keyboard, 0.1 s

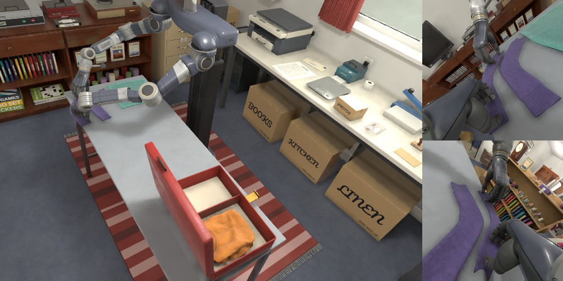R -588 1101 1450, -1 100 -6, -18 -6 -98, 36, tips 15 21 124, 21 72 125, 4 73 125, -12 73 121, -28 75 109. L -529 1100 1257, -4 100 5, 63 6 -78, 35, tips 15 -22 124, 21 -72 125, 4 -72 125, -12 -73 122, -28 -75 109. Base. Camera 1120, 9 68 73, 99 -13 0

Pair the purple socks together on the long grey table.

R> f1 L> f1 x1
